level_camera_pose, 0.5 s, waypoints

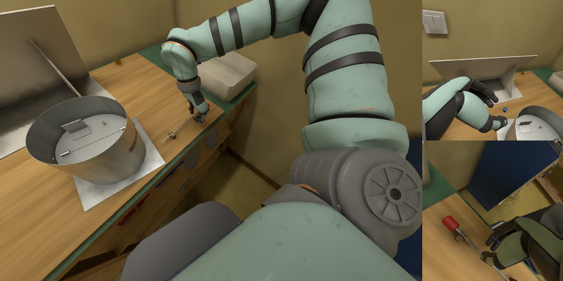R -17 380 333, -26 94 22, 73 34 -59, 10, tips 13 28 104, 18 51 104, 3 52 105. L -388 150 105, 57 66 48, 76 -20 -62, 27, tips 12 -20 105, 17 -59 105, 3 -59 105. Base. Head -32 49. Camera 434, 9 85 52, 99 -11 0
R496595333474594522573534441010t500500500i500500500m500500500 L403538276557566548576480438027t500500500i500500500m500500500 B500500500 E500500

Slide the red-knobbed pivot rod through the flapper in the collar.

R494600334474594522573534441013t500498500i500500501 L403538276557566548576480438026i500499499
